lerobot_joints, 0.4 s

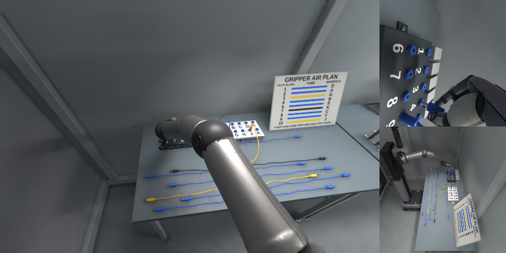R joints 104 -14 22 58 77 44 -123, 673 -24 109, 26 -65 -71, 93 37 0, 4, tips 14 27 104, 13 50 106, 6 38 54, -8 35 49. Torso joints 823. Base. Camera 132 -9 678, 69 -7 -72, -11 -99 0
{"j1.pos": 103.9, "j2.pos": -13.8, "j3.pos": 22.1, "j4.pos": 57.5, "j5.pos": 76.9, "j6.pos": 44.4, "j7.pos": -123.3, "grip.pos": 4, "thumb_x.pos": 13.7, "thumb_y.pos": 27.4, "thumb_z.pos": 104.4, "index_x.pos": 13.1, "index_y.pos": 49.5, "index_z.pos": 105.6, "middle_x.pos": 5.7, "middle_y.pos": 37.6, "middle_z.pos": 54.2, "ring_x.pos": -8.2, "ring_y.pos": 35.4, "ring_z.pos": 48.5, "t1.pos": 823.4, "forward.pos": 0.0, "left.pos": 0.0, "turn_left.pos": 0.0}

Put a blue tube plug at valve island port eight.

{"j1.pos": 102.7, "j2.pos": -14.1, "j3.pos": 21.6, "j4.pos": 56.3, "j5.pos": 76.3, "j6.pos": 44.3, "j7.pos": -123.0, "grip.pos": 0, "thumb_x.pos": 13.7, "thumb_y.pos": 33.4, "thumb_z.pos": 102.4, "index_x.pos": 14.1, "index_y.pos": 43.6, "index_z.pos": 103.6, "middle_x.pos": 5.7, "middle_y.pos": 37.7, "middle_z.pos": 54.6, "ring_x.pos": -8.2, "ring_y.pos": 35.5, "ring_z.pos": 48.9, "t1.pos": 823.4, "forward.pos": 0.0, "left.pos": 0.0, "turn_left.pos": 0.0}
